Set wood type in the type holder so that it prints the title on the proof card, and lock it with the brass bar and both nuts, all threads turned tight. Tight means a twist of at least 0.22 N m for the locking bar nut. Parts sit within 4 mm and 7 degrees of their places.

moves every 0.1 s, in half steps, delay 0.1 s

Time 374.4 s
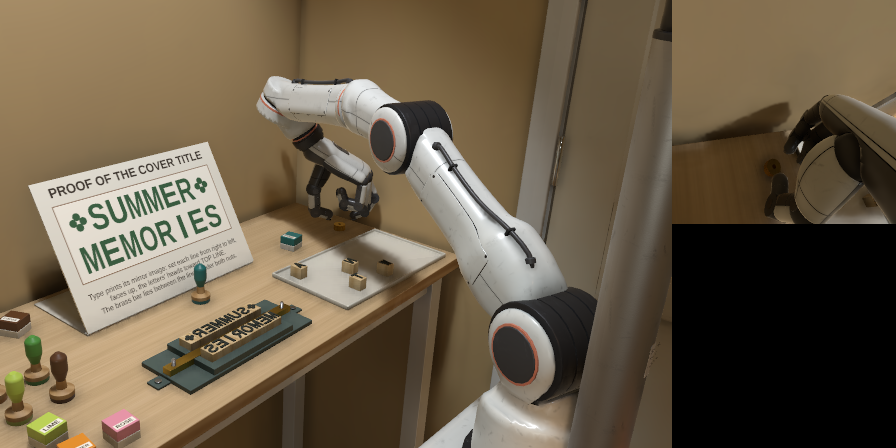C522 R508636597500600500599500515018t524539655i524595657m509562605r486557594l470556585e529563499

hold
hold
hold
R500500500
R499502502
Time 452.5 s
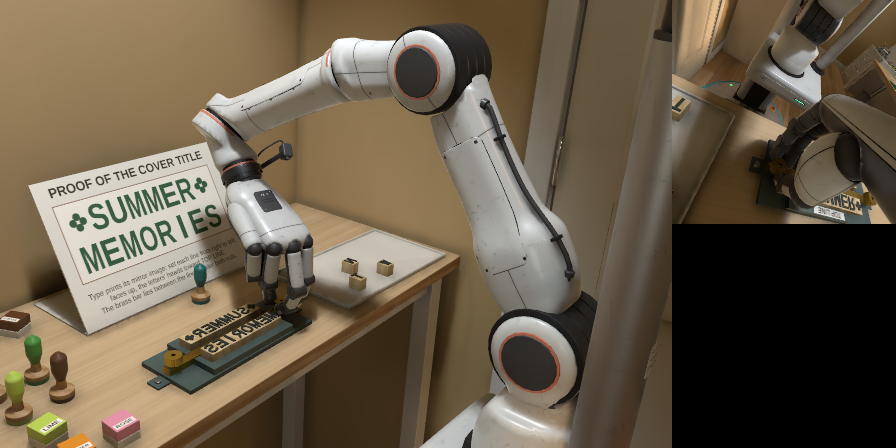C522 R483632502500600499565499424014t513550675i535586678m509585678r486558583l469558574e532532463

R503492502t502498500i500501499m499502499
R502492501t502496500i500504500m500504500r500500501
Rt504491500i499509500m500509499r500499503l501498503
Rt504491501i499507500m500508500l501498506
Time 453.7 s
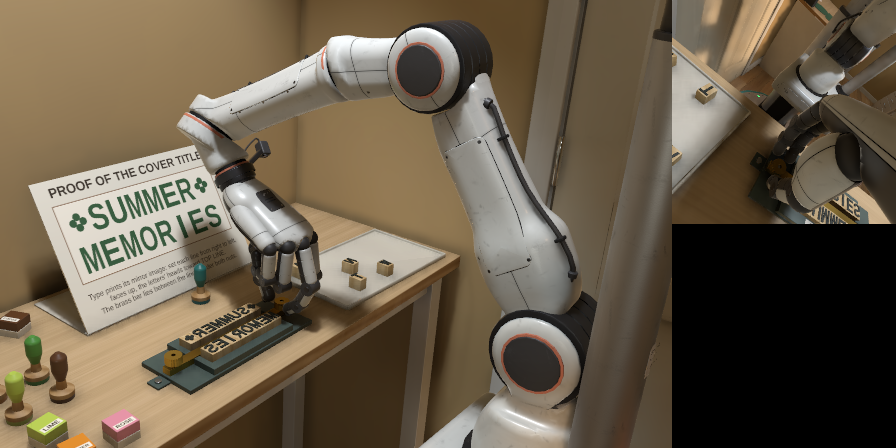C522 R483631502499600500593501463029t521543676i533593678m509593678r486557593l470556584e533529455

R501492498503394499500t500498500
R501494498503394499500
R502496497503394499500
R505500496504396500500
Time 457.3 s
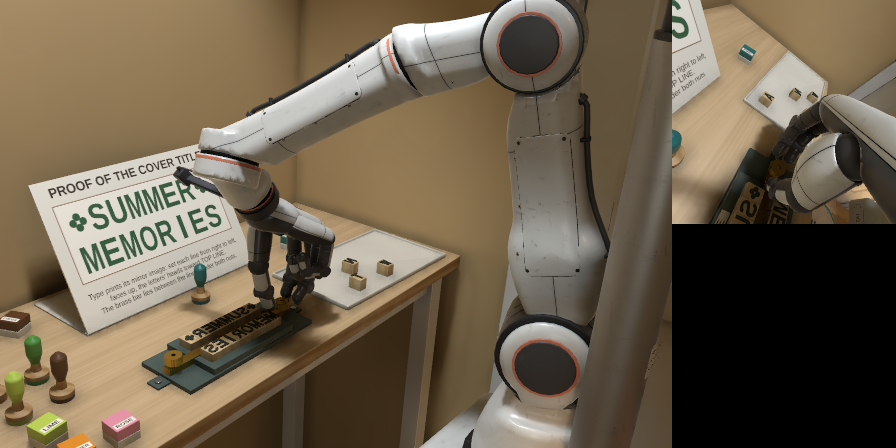C522 R484631502500600499554501584031t521541677i534592678m509592678r486556593l470556584e556519438

R505502499503408502500t500504500i500496500m500495500
R507504499502436501500t499503500i500496500
R503502499501502503500t499502499i499500500m500499499r500500499l500500499
R498500499501560503500t501510497i499497499m500496498r500500496l500501497
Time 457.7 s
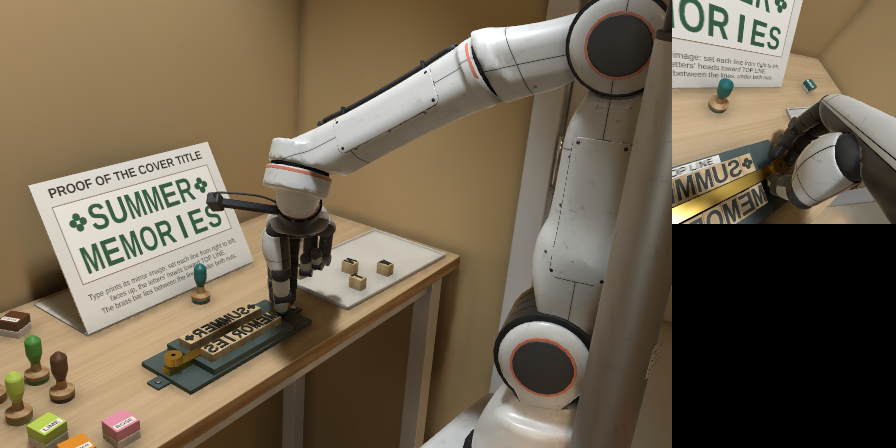C522 R484632501501600499491501600019t522546677i534587678m509586678r486557594l470555585e573518431

R498500499500590500500t502516494i498493497m500493496l501500496
R497500501499604497500t502515495i499492497r500500496l501501496
R496500502499612497500t505516496i499491498m500492497r500500496l501501496
R496502502497616498500t511516496i499491498m500491497r500500496
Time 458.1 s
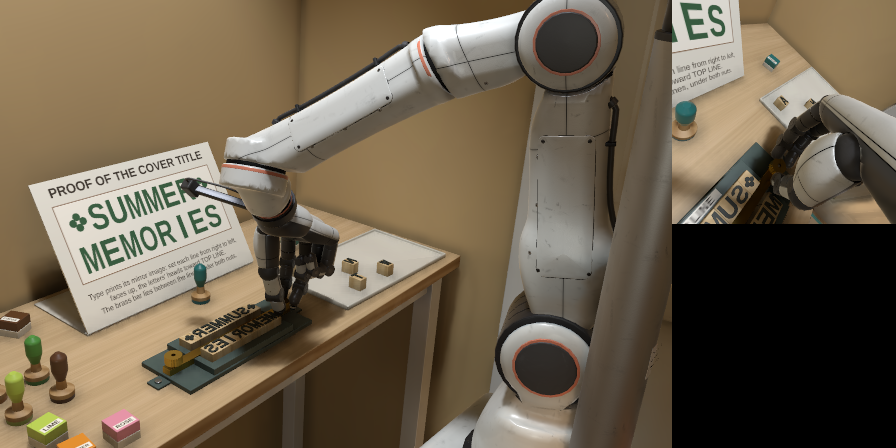C522 R484632501499600500558500581014t513550674i534586677m509584677r486557590l470556580e551520439

R495500504497616498500t515514497m500495499r500500496l501501497
R496502507497616498500t515510498r500501496l500501497
R495504509498616499500t509508499i498493498m500498499r500501496l500501497
R500504509497618501500t507505499i498494498m500499500r499501496l500501497
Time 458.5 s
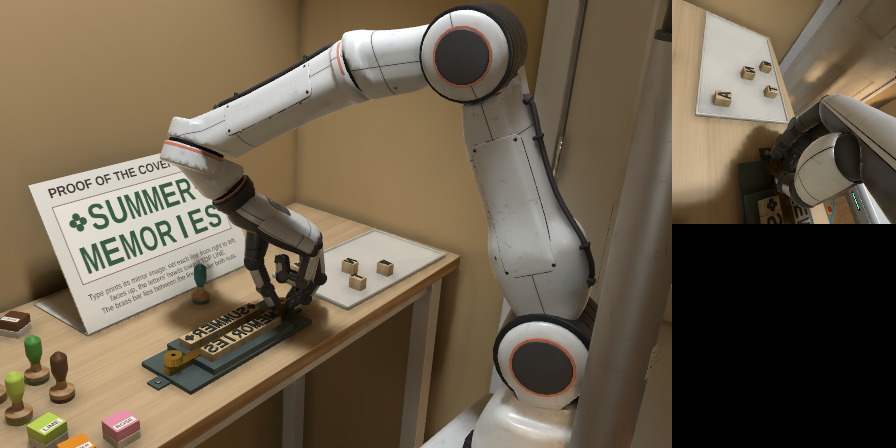C522 R483632501499600501600501506010t515553674i535587678m509581676r486557585l470558576e534527452

R501504510497616501500t507503500i498495499m500499500r499501497l500501497
R504504509496616500500t508501500i499496499r499501497
R505504507496602500500t508501500i499497499m500499499r500502498
R505502507496584502500t505501500i499498499m500499499r500502500
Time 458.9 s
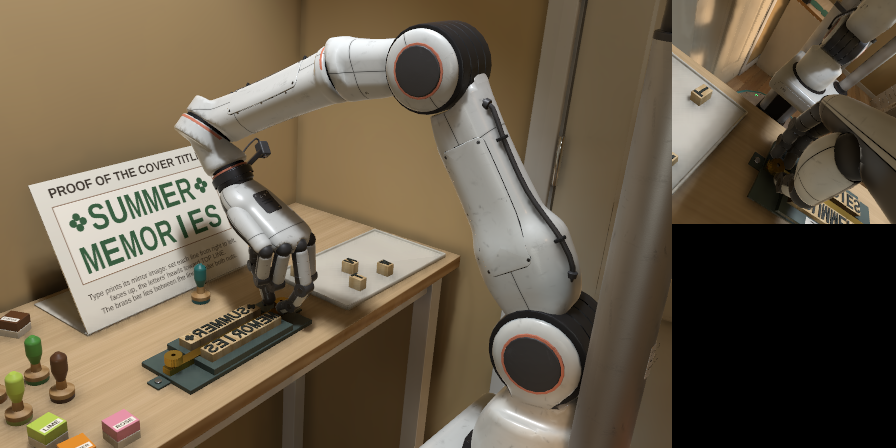C522 R483632502501600500569500427014t516550675i534587678m509584678r486558581l469559573e532532463

R504500505498548503500i500499500r500501502l501499502
R502498501500516504500t501506499m499493498
Rt504510498i499495499m499491497r500501500l500500501
Rr499501498l500501499
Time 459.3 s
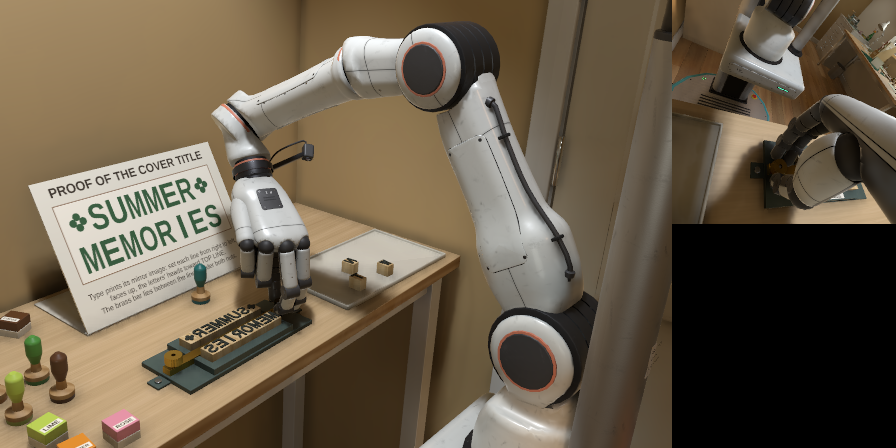C522 R484632502500600500544500410018t517548676i534586678m510589679r486559582l470558575e535531464

R500500500499496502500t505509498
R500500500502474501500t504505498i500499499m499494497r500499502l501499501
R498500499502448501500t504498500i500504500m499500499r500500505l501497504
R499498497502428501500t502493500i500506500m500505499r500498511l501497509
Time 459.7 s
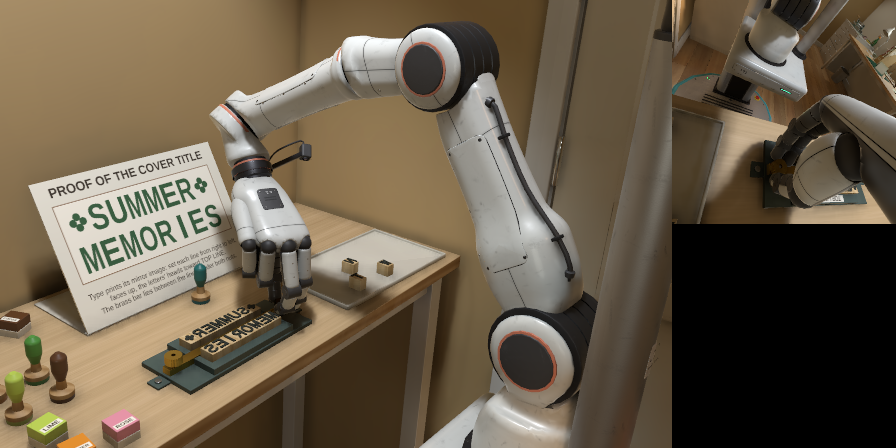C522 R484632502499600500557500418017t520548676i534586678m509587678r486559582l469558574e533531463

R501496498502416501500t501492501i500506500m500507500r500498509l500499505
R501498498503410499500m500505500l500500503
R501500498503412499500t500503500i500497500m500497500r500499503l501500504
R502500497503422499500t500510500i500490500m500489500
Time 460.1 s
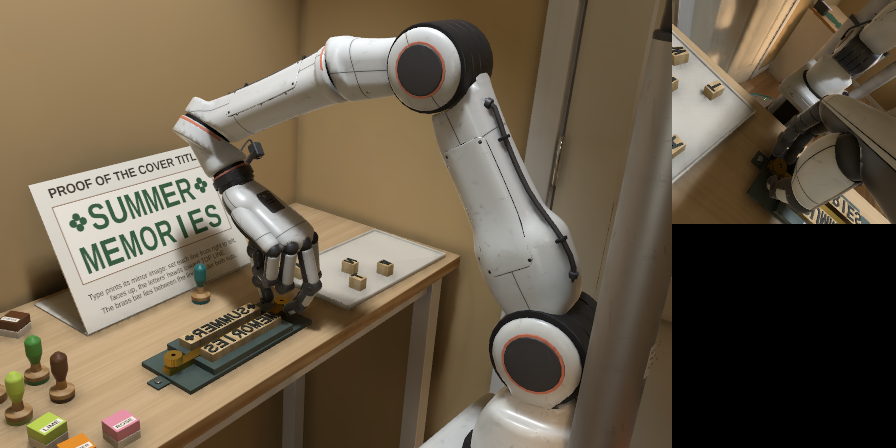C522 R483632502499600499592501460031t521541677i534593678m509593678r486557592l469556581e532530457

R502500497503436499500t500512500i500488500m500488500
R501500498501464498500t500503499i500499499m500499499
Rt501511496i498496497m499498497r500501497l500500497
R502500501500502500500t502522491i497491495m499493495r500500496
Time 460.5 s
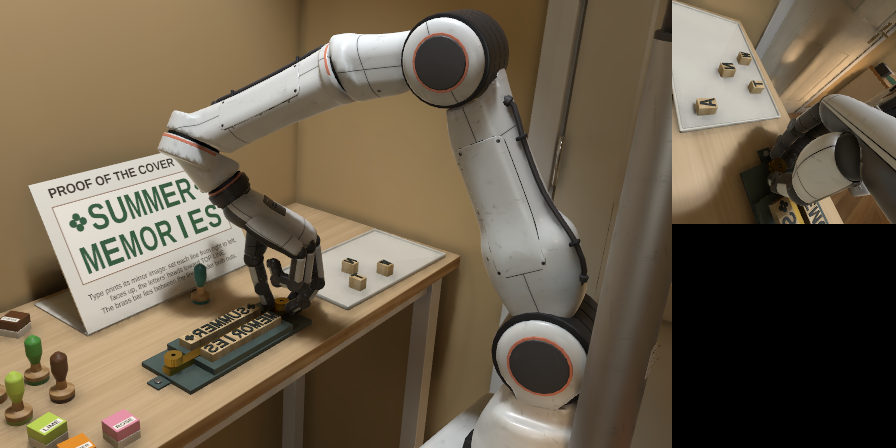C522 R483632502499600499600501505017t522548677i535586679m509585678r486557594l470556585e535527451

R502498501502504501500t502523492i498488496m499491496r500500496l501500496
R502496501502504501500t503522492i498488496m500491496r500500496l501501496
R504496500500506500500t504525491i498486496m500490496r500500496
R504496500500514500500r500501496l501501497
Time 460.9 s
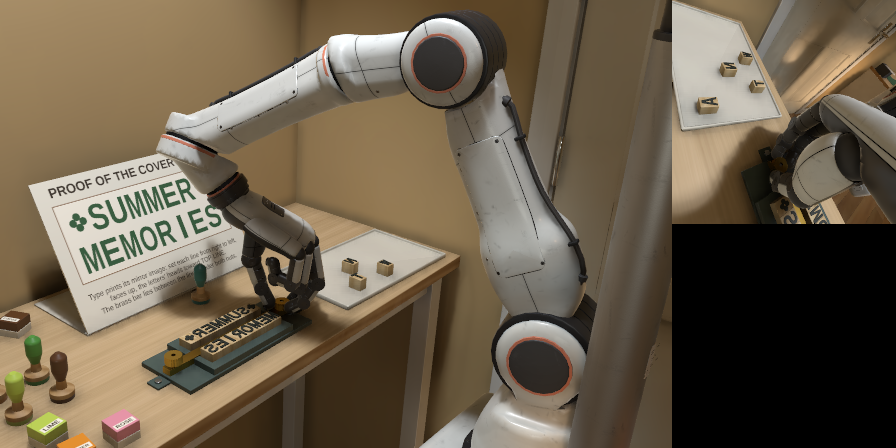C522 R483633502499600500600501504014t521551675i534587677m508585676r486557589l470556580e534527451

R502496501500526500500t504528489i497485495m500488495r500501496l500501497
R503498502500552500500r500501496l500501497
R503496502498574499500
R503496502497584501500t508528490r500501496l500501497
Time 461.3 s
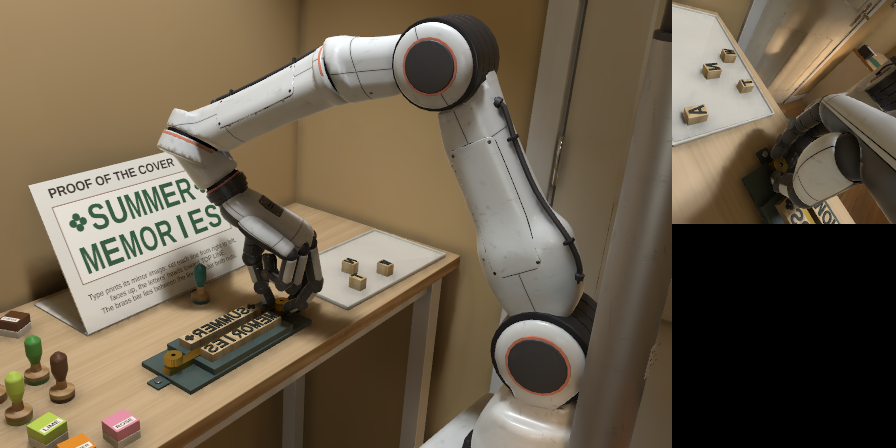C522 R483633502500600501596500474014t517550675i534585677m509585677r486558584l469558576e531530457

R502496501499582502500
R503496502499564502500t511527490r499502498l500501497
R503496499496544502500t510520493i498490497m499490496l500501499
R503496499498522503500t505506499i499497499m500496499r500500501l500500501
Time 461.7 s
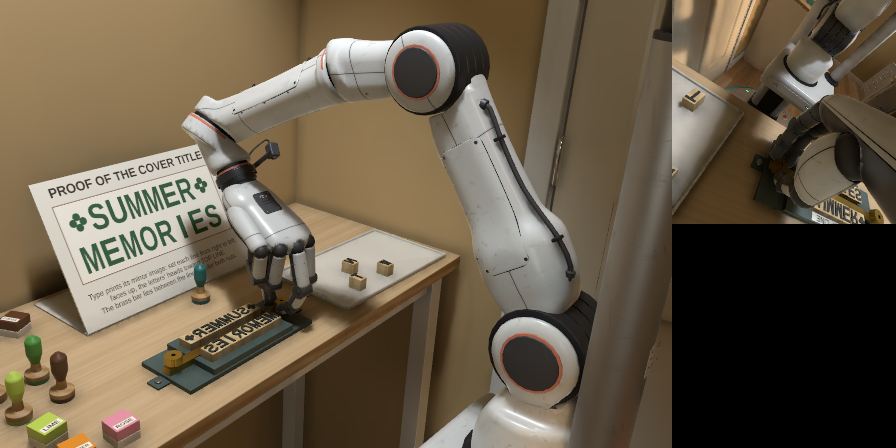C522 R483633502501600500570500428012t514552675i534585677m509585677r486559580l469559573e532532463

R503494502t501499500i499500500m500501500
R503492502t502498500i500501500m500502500
R502492501t502498500i500502500m500502500
R502492501t502498500m500502500
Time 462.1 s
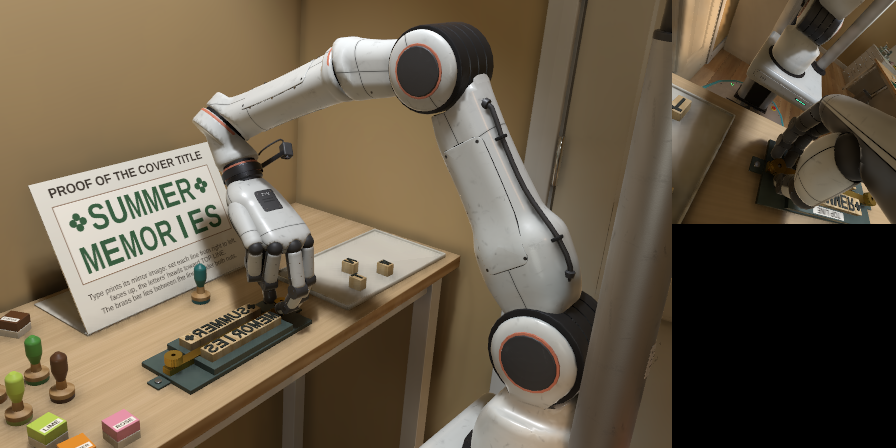C522 R483632502499600500565500424017t514549675i534587678m509587677r486559581l469559574e533531463

R503494499500500500500t502493501i500505500m500506500r500499502l501499502
Rt503491501i500508500m500509500r500497504l500500504
Rt504492501i500506500m500506500r500498509l501498507
Rt504496500i499502500l500499505
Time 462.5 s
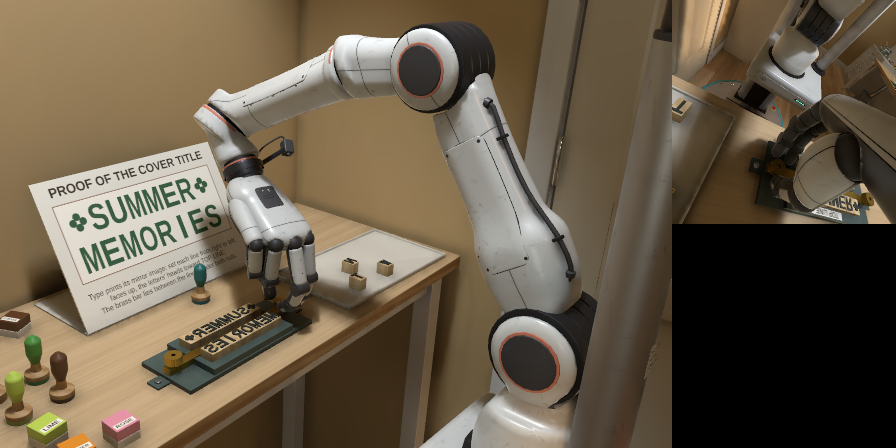C522 R484631502499600500565500424028t517543676i534592678m509593677r486558584l469558576e533531462

Rt503498500m500499500
R501498498500496500500t502501500i500498500m500498500r500501504l501498504
R501504498500466500500t501503500i500501500m499500500
R501508498502432501500t501509499i500498500m500498500r500501500l501499501
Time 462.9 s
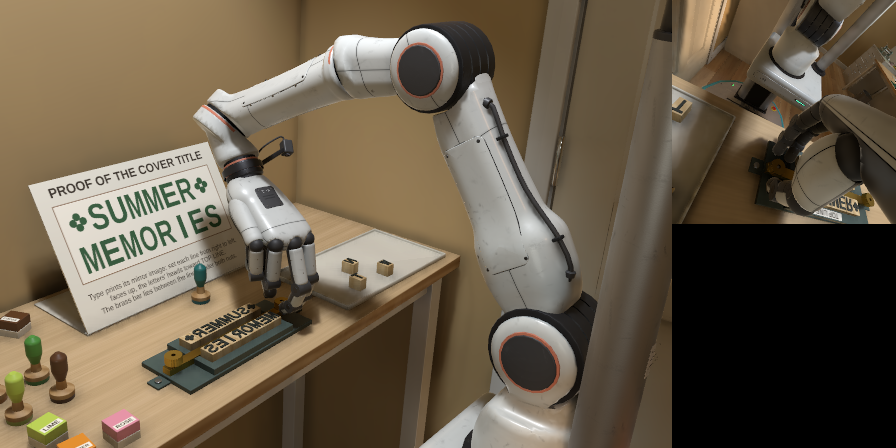C522 R483631502499600500568500427033t521539676i534594678m509594677r486557592l469556583e532531462

R502506497502408501500t501500500i499500500m500500501r499500501l500500501
R502500497503396499500t501505499i500496499m500496499r499500498l500501499
R500498496503400499500t500498501i500499500m500499500r500500501l500500501
R500498496503418499500t499505501i501494501m500493500r500500501
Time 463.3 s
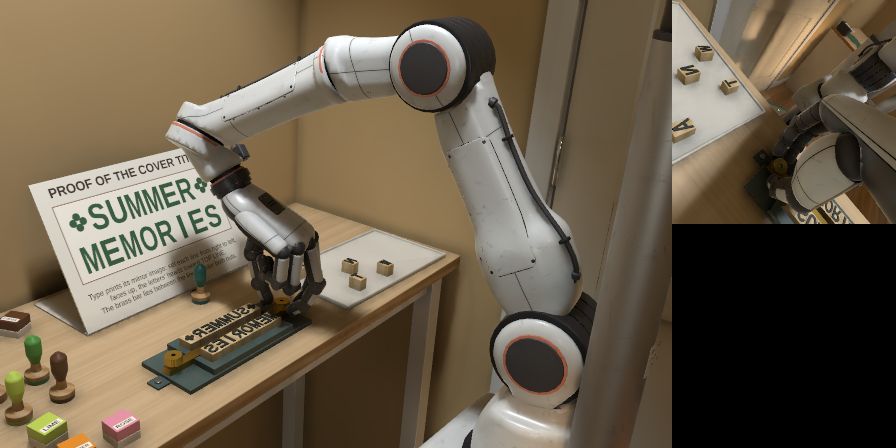C522 R483633502499600499598501479029t522543676i533593677m509593678r486557593l470555584e532529455

R503498499503454499500t499508501i500491501m500490501
Ri500489500m500489500
Rt501508497i499496498m500497498r500500499l501500499
R500500500500504500500t502519493i498493496m500494495r500500496l501501497
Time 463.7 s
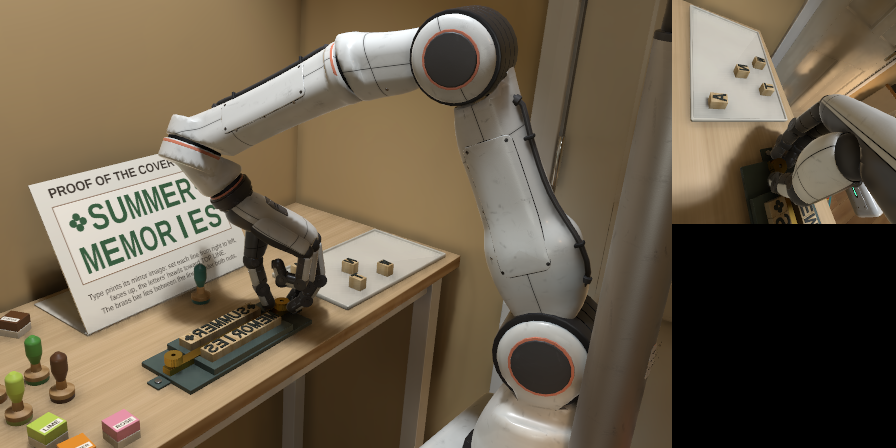C522 R484632502499600499598501518016t521548678i534586679m509585679r486557594l469555584e537525449

R500500500500504500500t503527489i497489495m499490494l501501496
R502498501500506500500t503527489i498487495m499488494r500500496l501501496
R503498499500516500500t503528489i498486495m499487494r500500496l501501496
R503498499500532500500r500500496
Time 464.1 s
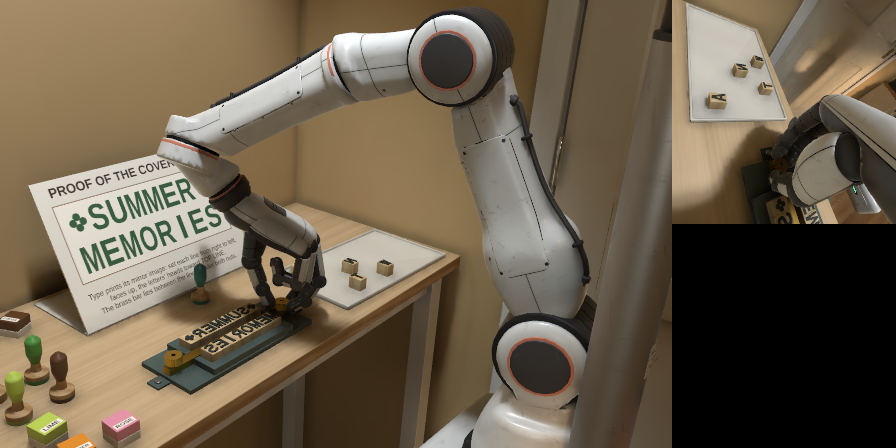C522 R483633502499600500599501514014t521551675i534586677m508585677r486557589l470556580e535526450

R503496502500558500500i497486495m500489495r500501496l500501497
R505496503498584499500r500501496l500501497
R503498502497594501500
R503496502497594501500t511527490r500501496l500501497
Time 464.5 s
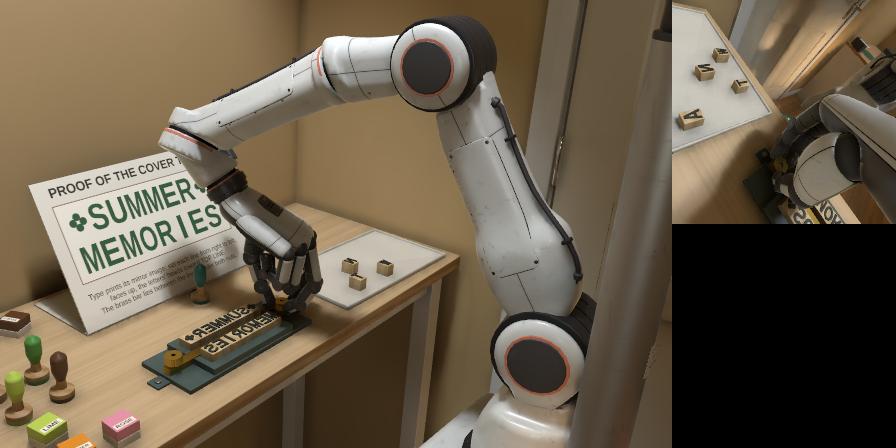C522 R483633502500600500596500473013t515551675i535585677m508585677r486558585l470558576e531529456

R505496503497576501500
R503496502498550503500t511520494i497490497m500492497
R504494500499526502500t504507498i499497499m500497499r500500501l500500501
R503494502t500499500i500501500m500499499r500499502l500499502
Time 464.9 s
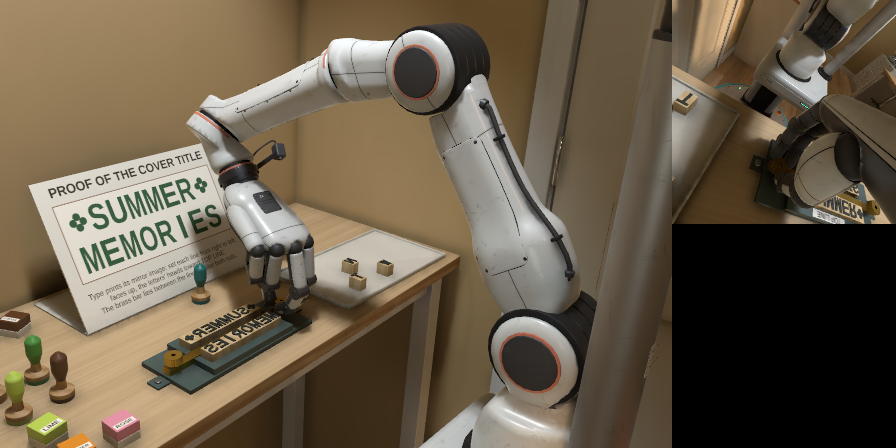C522 R483633502500600500566500425012t513552675i534586677m509585677r486558581l469559573e532532463

R503492502t501499500m499500499
R503490502t501498500i500502500m500501499r500500501
R502492501t501498500i500502500m500502500
R502494501t502493500i500506500m500506500r500500502l501500501
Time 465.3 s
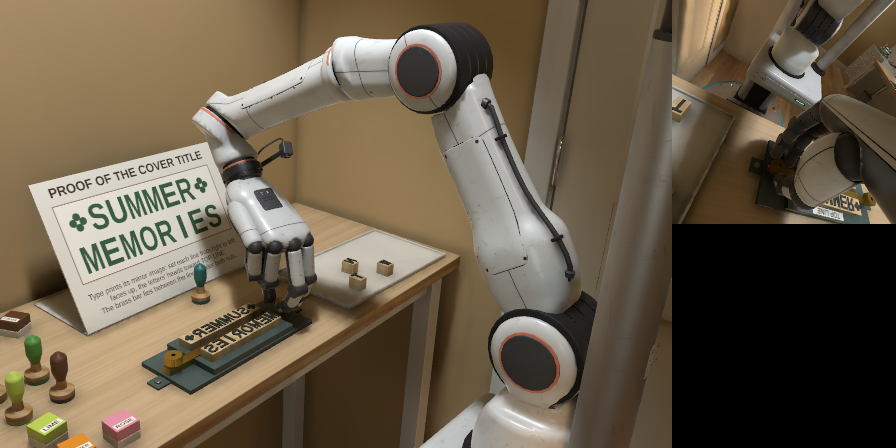C522 R484631502500600500565500424017t513549675i534588677m509586676r486558583l469558575e533531463

Rt505490501i500507500m500509501r499501505l501499505
Rt506491501i499504500r499500505l501498506
Rt505495501m500503501r500500505l500498505
Rt503498501i499500501r500500503l501499504
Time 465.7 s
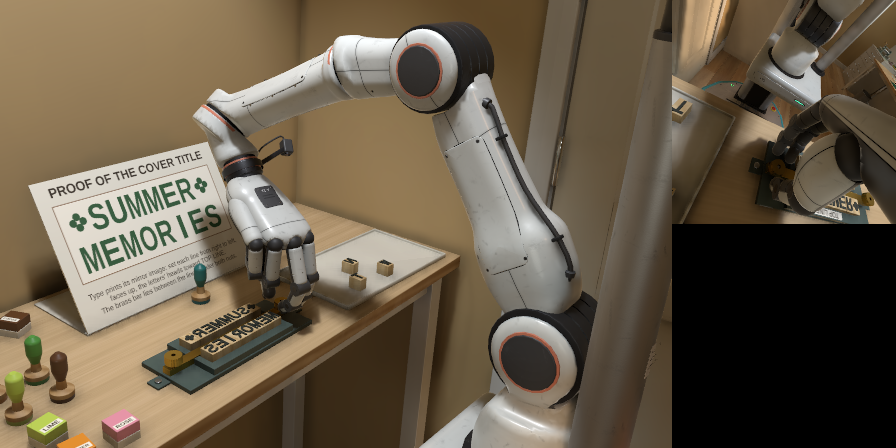C522 R484631502500600500565500424034t518540676i534594677m509595677r486558588l470556580e533531463

R501500498500496500500t502501501i500500501m500499501r500499505l501500504
R502504497502470501500t502503500i500501500l501500502
R502508497502442501500t502509498i500497499m500497499r500500499l500500499
R502504497502420501500t501501500i500498500m500499500r500500501l500500501
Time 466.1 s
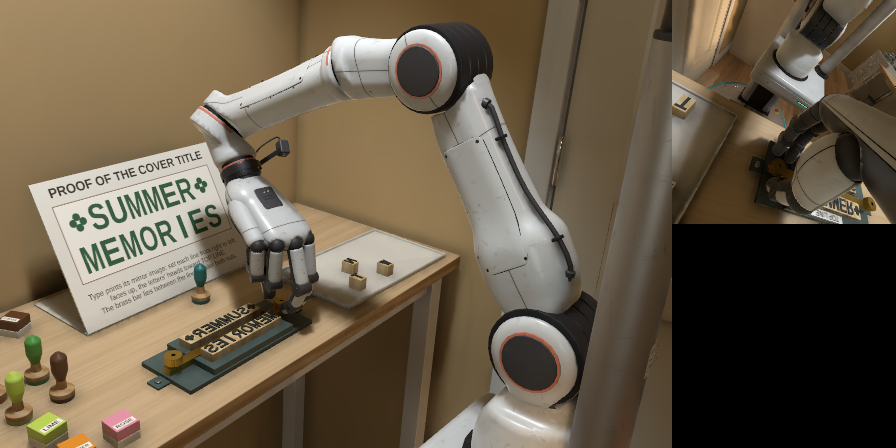C522 R484632502500600500572500431033t521540677i534594678m509594678r486557593l470556584e532531462

R501500498502408501500t500505499i500496500m500497499r500500499l500500499
R502498497503412499500t499500501m500496500r500500502l500500501
R502500497503428499500t500507501i500493500m500491500
R501500498501460498500t500508501i500489500m500489501
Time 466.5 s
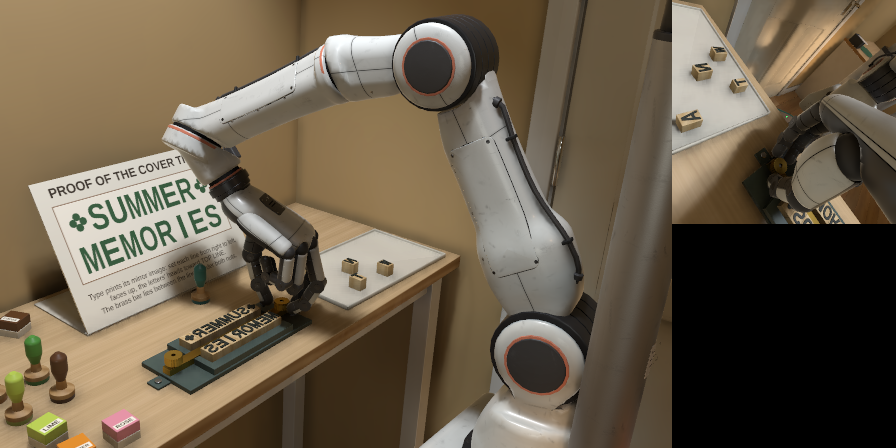C522 R483633502499600499600501494024t521545676i534590678m509590677r486557593l470556584e534527451

Rt500504499i500497499m500498499r500500499
Rt501514495i498493497m500496497r500501496l501500497
Rt503524490i497489495m500491494r500500496l501501496
R502498501500504500500t502518493i498491497m500493496r500500496
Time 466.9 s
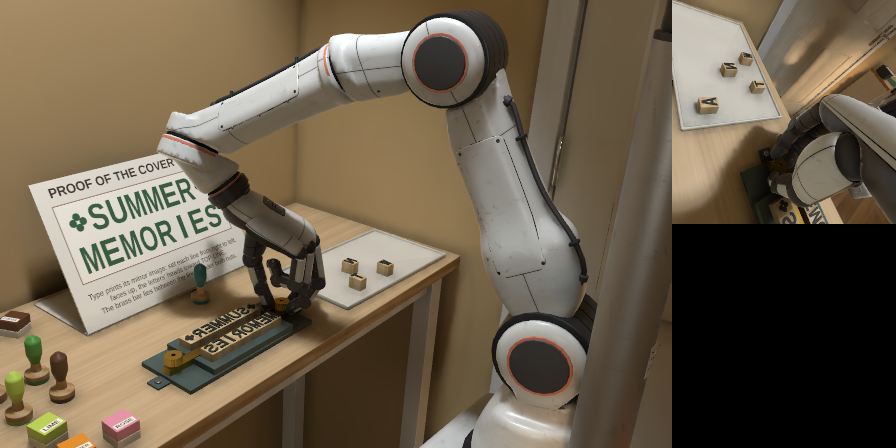C522 R483633502500600499600501505016t521549676i534587678m509586677r486557591l470556583e534527451

R502496501500508500500r500500496l501501496
R502496501500514500500i498490497r500500496
R503496499500526500500r500501496l501501497
R504496500500550500500r500501496l500501497
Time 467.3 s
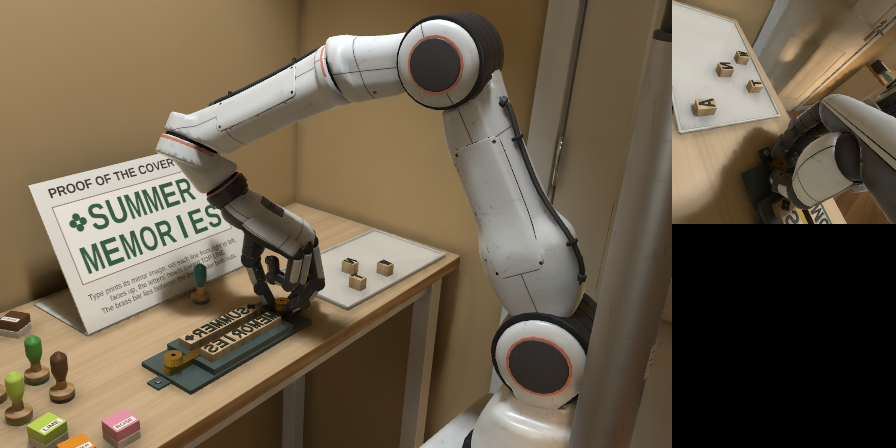C522 R483633502500600500600500499015t520550675i534587678m509586676r486557587l470557578e533528452

R503496502499574502500
R503496502499584502500t507520494i498490497m499491497r499501496l500501497
R503496502497580501500t509523492i498489496m499489496l500501497
R503496499497564501500t509526491i498488496m499487495r499501497
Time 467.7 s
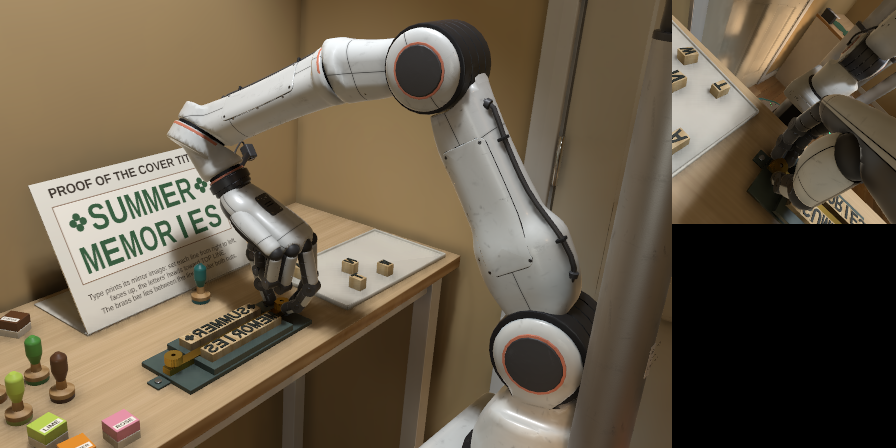C522 R483633502500600501583500445014t518550675i534585677m508585676r486558582l470558575e531531461

R503496499499544502500t507520493i498490496m500491496r500501499
R503496499499522502500t504506498i499497499m500497498r500500501l500500501
R503494499t502499500i499501500m500501500
R503492499499502502500t502498500i499502500m500501500
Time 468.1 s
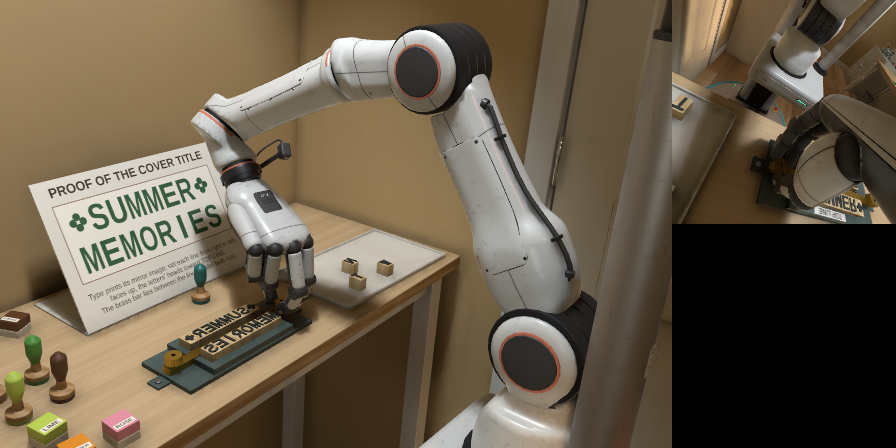C522 R484633502500600500565500424015t515550675i534586677m509586676r486559581l469559574e532532463

R502492501t502498500i500502500m500502500
R502492501t501498500i500502500m500503500
Rt501494500i500505500m500507500r500499502l501499501
R503496499t502493501i500505500m500507501r500497504l501497504
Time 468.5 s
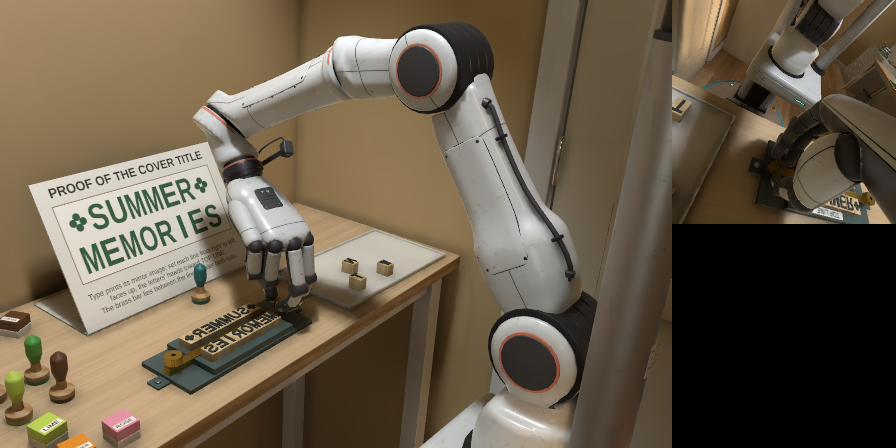C522 R483631502500600500565500424021t517547675i534589678m508588677r486558582l469559574e533531463

Rt503494501i500504500m500504501r500499508l500499503
Rt503496501i500502500m500501501r500500507l501497505
Rl501498504
R501500498500494500500t501500501i500499501m500499501r500500505l501499506
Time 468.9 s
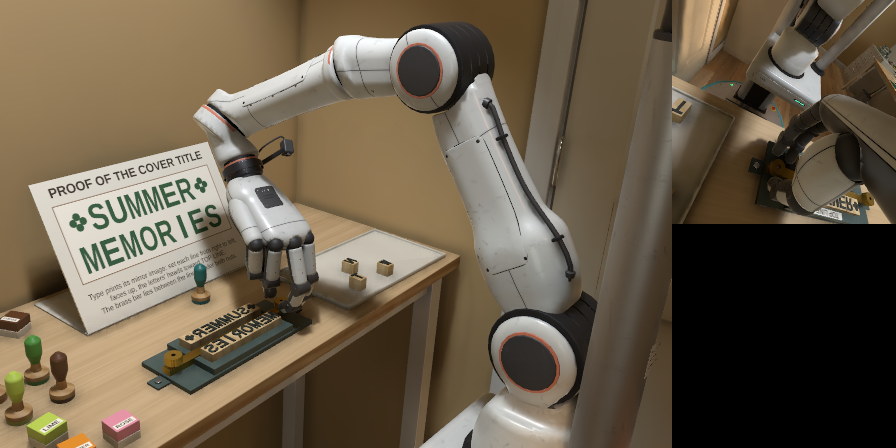C522 R484631502500600500565500424033t520540676i534594678m509594678r486557589l469557578e533531463

R501504498502466501500t501503500i500499500m500499500r500500503
R501508498502434501500t500501500i500499500
R500504496502408501500r500500501
R500500496503394499500t500501500i500498500m500497500
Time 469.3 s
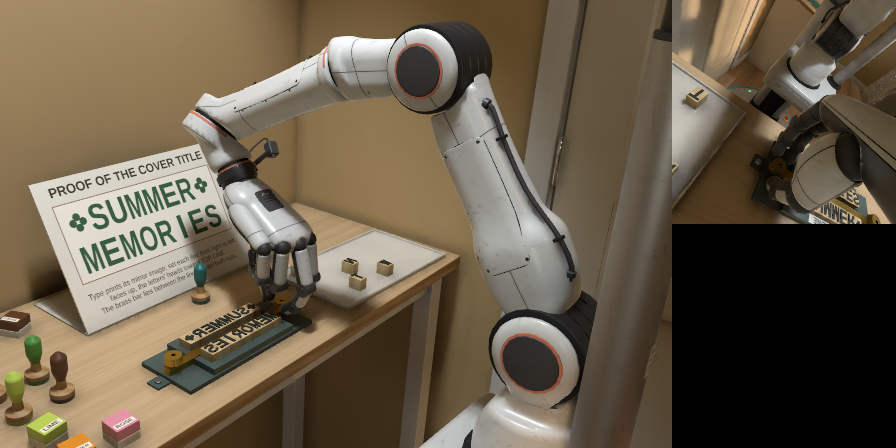C522 R483633502499600499587501450031t521541676i534593678m509593678r486557593l470556584e532530458

R502498497503398499500t500508500i500492500m500492500
R502500497503418499500t500511500i500489500m500488500
R503498499503456499500t500510500i500489500m500493500
Rt500500499i499499499m500499499
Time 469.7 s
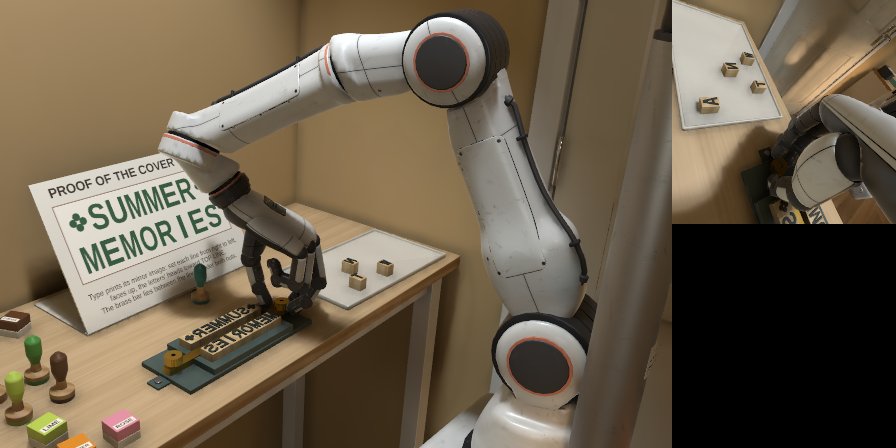C522 R483633502499600499599501516017t521548677i534586679m509585679r486557594l470556584e536526449

Rt501511495i498495497m500495496r500501497l500500498
R500500500501502498500t502522491i497490495m500490494r500500496l501500496
R500498500500504500500t503529490i498485495m499486494r500500496l501501496
R502496501500506500500t503527490r500500496l501501496
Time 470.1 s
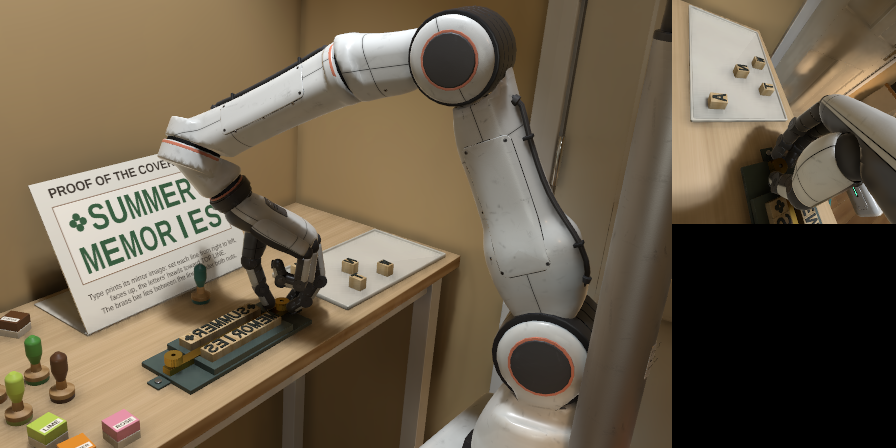C522 R483633502500600500598500518015t522549675i533586678m509585677r486557592l470556582e536526449

R502496501500516500500r500500496l501501496
R502496501500532500500r500500496
R503498502500558500500i496485495r500501496l500501497
R502498504499584502500r500501496l500501497
